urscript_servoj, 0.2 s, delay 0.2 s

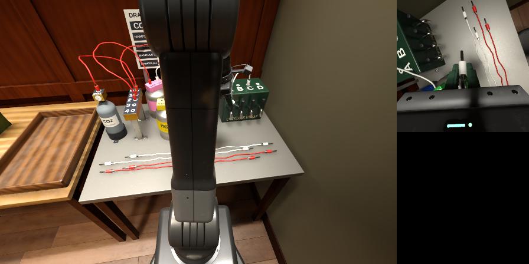R joints 4 19 95 -23 59 -68, 499 -163 285, 14 -34 -93, -95 21 -23, 15. Torso joints 403. Base. Head -2 45. Camera -88 -4 697, 71 -3 -71, -4 -100 0
servoj([0.0639, 0.3248, 1.6496, -0.4015, 1.0290, -1.1922])
rq_move(221)
set_torso([0.403])
set_base([0.000, 0.000, 0.0000])
set_head([-0.0431, 0.7856])

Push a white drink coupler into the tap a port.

servoj([0.0644, 0.2867, 1.3731, -0.2410, 1.2753, -1.1348])
rq_move(255)
set_base([0.000, 0.000, 0.0003])
